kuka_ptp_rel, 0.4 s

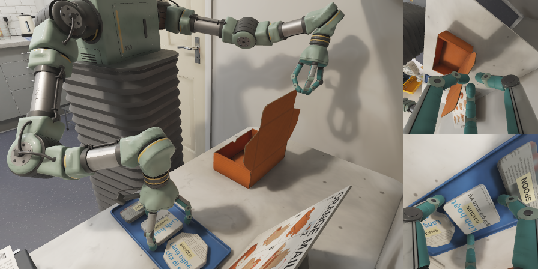R joints 20 40 -24 103 90 -128 -31, 422 -335 19, 0 0 -100, -24 97 0, 110, tips 0 -63 147, 55 32 147, -55 31 147. L joints 76 15 -33 38 112 -139 -68, 649 203 252, -9 -33 -94, 70 65 -29, 12, tips 0 18 142, 10 -6 141, -11 -6 141. Torso joints 397. Base. Camera 727 -672 538, -42 76 -49, 88 48 -1

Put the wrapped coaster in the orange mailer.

R: PTP_REL {A1 -0.08, A2 -0.01, A3 0.07, A4 -0.08, A5 -0.12, A6 0.11, A7 -0.18}
R: GRIP(101.6)
R: SET_thumb({thumb_x 0.0, thumb_y 6.2, thumb_z 0.0})
R: SET_index({index_x -4.3, index_y -2.9, index_z 0.5})
R: SET_middle({middle_x 6.0, middle_y -2.8, middle_z 0.1})
L: GRIP(37.5)
